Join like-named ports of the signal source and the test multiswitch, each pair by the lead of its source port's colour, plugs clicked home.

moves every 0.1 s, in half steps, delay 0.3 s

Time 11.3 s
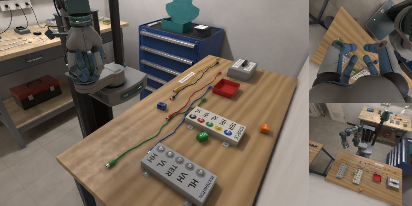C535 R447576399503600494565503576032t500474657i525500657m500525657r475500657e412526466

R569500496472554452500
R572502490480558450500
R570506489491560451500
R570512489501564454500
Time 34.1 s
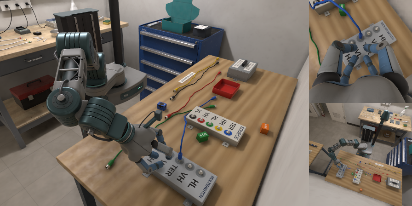C535 R506622352561577520475543413031t500475657i525500657m500525657r474500657e441551393

hold
hold
hold
hold
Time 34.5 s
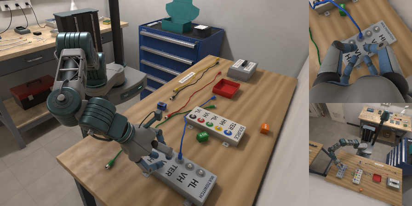C535 R506622352561577520475543413031t500475657i525500657m500525657r474500657e441551393

hold
hold
hold
hold
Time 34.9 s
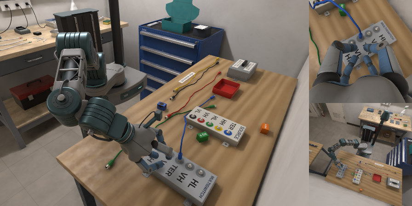C535 R506622352561577520475543413031t500475657i525500657m500525657r474500657e441551393

hold
hold
hold
hold
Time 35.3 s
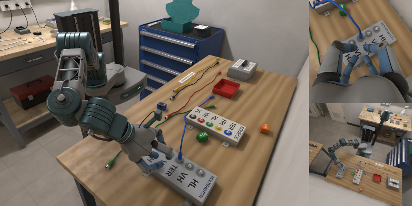C535 R506622352561577520475543413031t500475657i525500657m500525657r474500657e441551393

hold
hold
hold
hold
